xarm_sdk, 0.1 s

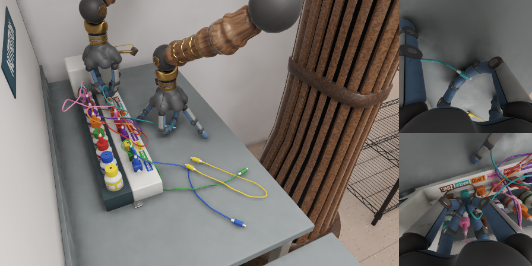R 657 -359 982, 3 5 -100, 91 41 5, 0, tips 0 -10 179, 11 -1 180, 0 9 180, -9 1 179. L 497 -188 863, 0 0 -100, -78 -63 0, 7, tips 0 13 161, 135 0 167, 0 -14 161, -135 0 167. Base. Camera 861 629 1562, -40 -67 -63, -86 51 1
right.set_servo_cartesian([657.0, -359.5, 982.2, 177.0, -1.9, 114.6])
right.set_gripper_position(0)
right.move_thumb(0.0, -10.2, 179.1)
right.move_index(10.7, -1.2, 179.5)
right.move_middle(0.3, 9.2, 179.5)
right.move_ring(-8.7, 0.9, 179.0)
left.set_servo_cartesian([497.1, -187.8, 862.6, 180.0, 0.0, -51.3])
left.set_gripper_position(29)
left.move_thumb(0.0, 12.8, 160.9)
left.move_index(134.8, 0.1, 167.0)
left.move_middle(-0.4, -13.6, 160.7)
left.move_ring(-135.0, 0.3, 166.9)
base.move(0.0, 0.0, 0.0)

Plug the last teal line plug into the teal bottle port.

right.set_servo_cartesian([657.1, -359.7, 976.3, 176.9, -1.9, 114.6])
right.move_thumb(0.0, 11.4, 165.0)
right.move_index(-20.1, 0.1, 157.8)
right.move_middle(0.1, -21.7, 156.7)
right.move_ring(20.7, 0.1, 156.8)
left.set_servo_cartesian([496.5, -187.2, 859.4, 180.0, 0.1, -51.3])
left.set_gripper_position(0)
left.move_thumb(1.0, -3.4, 147.6)
left.move_index(128.8, 0.1, 171.4)
left.move_middle(-3.6, 11.4, 139.5)
left.move_ring(-128.9, 0.2, 171.3)
